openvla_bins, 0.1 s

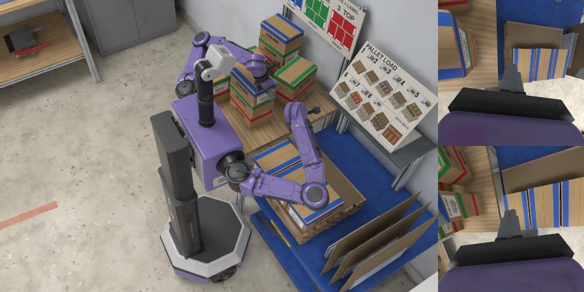R 340 -77 1753, 21 25 95, 50 80 -32, 0. L 244 -229 1870, 42 60 68, 34 59 -73, 0. Base. Camera 1705, -2 -60 -80

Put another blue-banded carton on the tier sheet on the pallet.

127 126 129 128 128 128 14 127 126 129 128 128 128 1 128 128 128
